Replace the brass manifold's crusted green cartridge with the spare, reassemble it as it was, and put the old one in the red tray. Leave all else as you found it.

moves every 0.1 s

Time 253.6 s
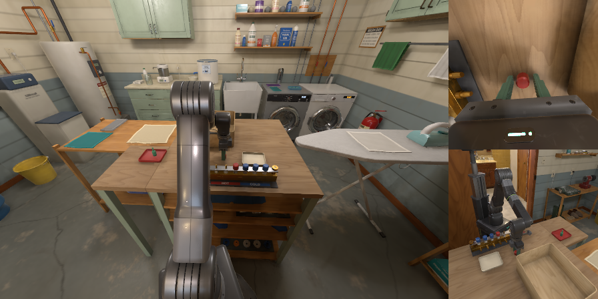C535 R499638419500600500505500600042e481531341

hold
hold
R499499499500500500460
R499499499500500500460
R500499499500500500460
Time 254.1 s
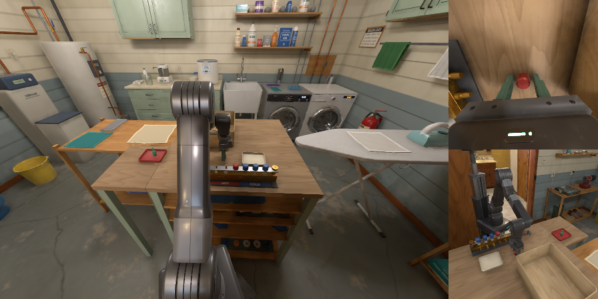C535 R499638419500600500505500600042e481531342

R500499499500500500460
hold
hold
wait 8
R500477498
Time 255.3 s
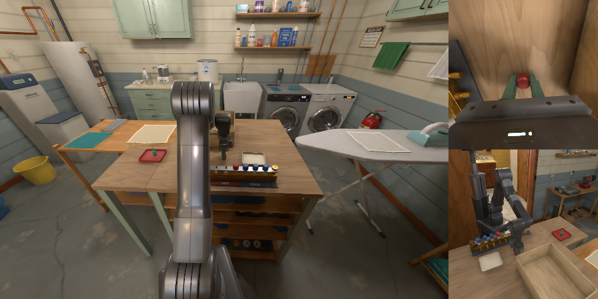C535 R499637419500600499505501600027e481531341

R500456498
R499449498
R499455496
R500463485
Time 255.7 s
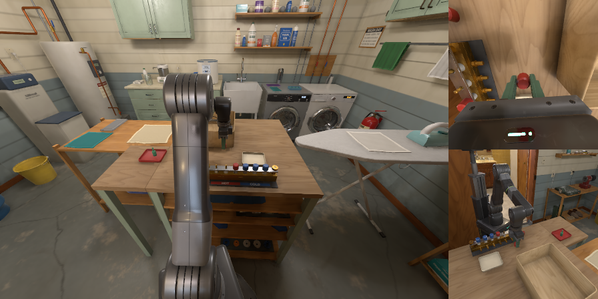C535 R499617417500600500505500600027e481526333

R502472472
R502484461
R502495456
R503499455
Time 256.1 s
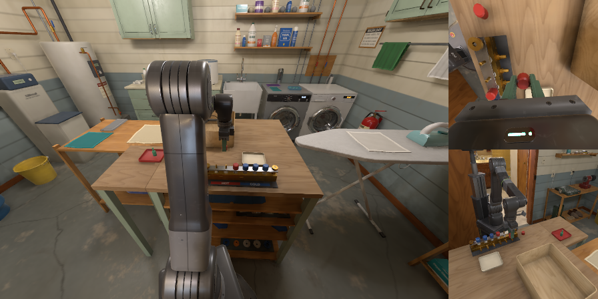C535 R500611400500600500505500600027e481519318

R503500455
R503500455
R502501457
R502503468
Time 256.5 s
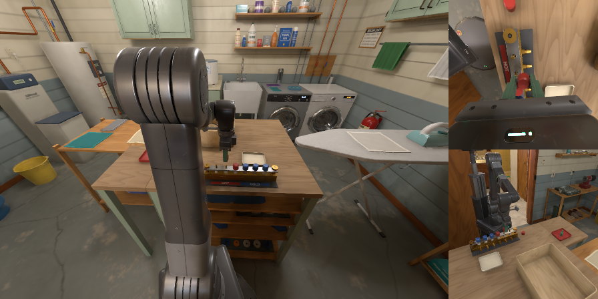C535 R502612382500600500505500600027e481514302

R501505480
R500504491
hold
hold
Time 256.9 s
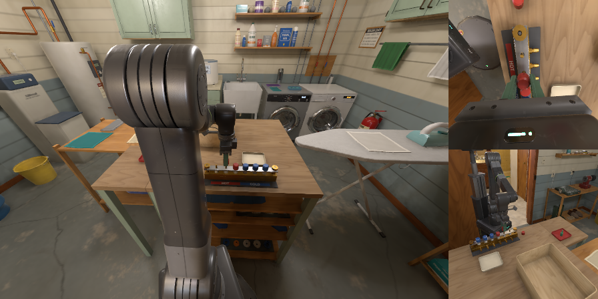C535 R502613378500600500505500600027e481513298

hold
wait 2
R499504499
R499509500
R500510500
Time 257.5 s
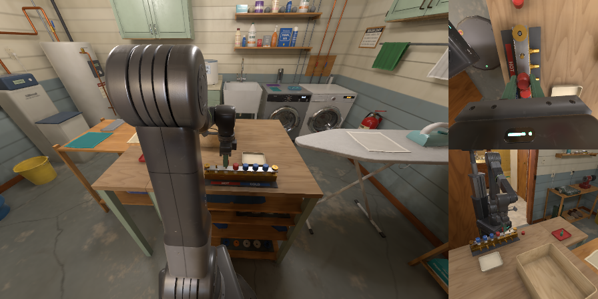C535 R502614378500600500505500600027e481513299

R500510500
R500511499
R499512499
R499508499
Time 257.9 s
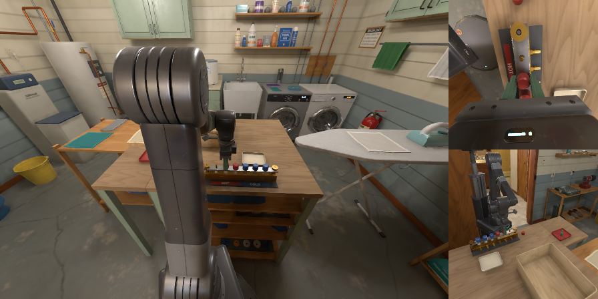C535 R502620379500600500505500600027e481514302

hold
hold
R500501499500500500515
hold
hold
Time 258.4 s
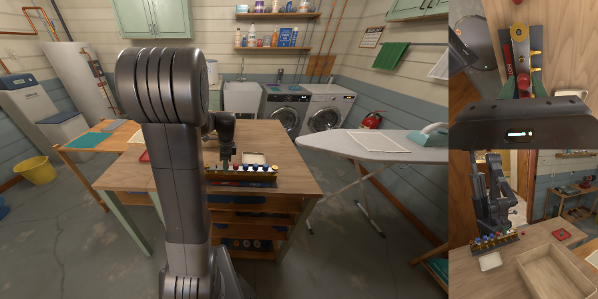C535 R502621378500600500505500600042e481514302

R500500500
hold
hold
R500490499
R500474499
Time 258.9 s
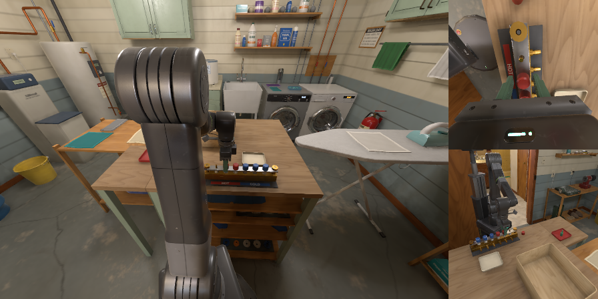C535 R502619378500600500505500600042e481514301

R487471500
R464482501
R449494502
R445499502
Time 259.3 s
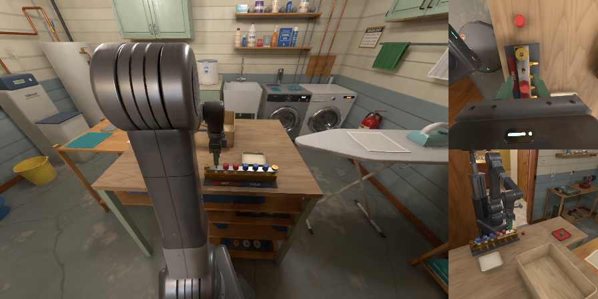C535 R489611379500600500505500600042e478513296

R445501502
R445503502
R454514502
R468532502
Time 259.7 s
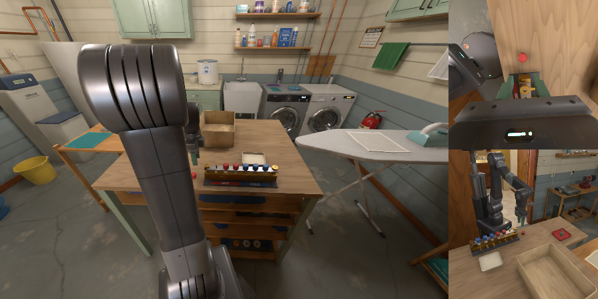C535 R466614381501600500505500600042e474513298

R482540501
R493535500
R500522499
R501509499
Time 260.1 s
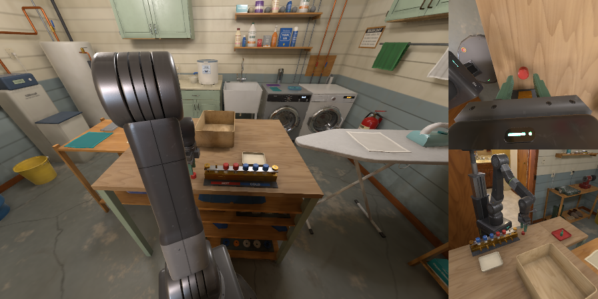C535 R461628381500600500505500600042e470515306

hold
hold
R500514499
R500527500
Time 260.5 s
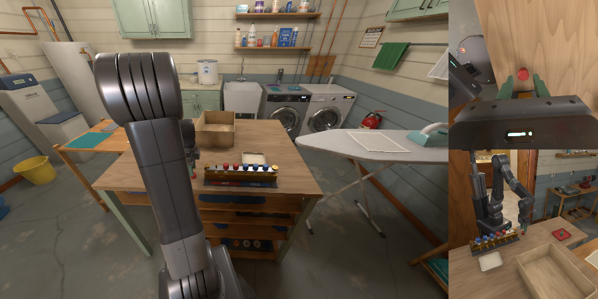C535 R461631381500600500505500600042e470516308

R500523500500501499500
R501512499
R501504499501500500500
R500501499
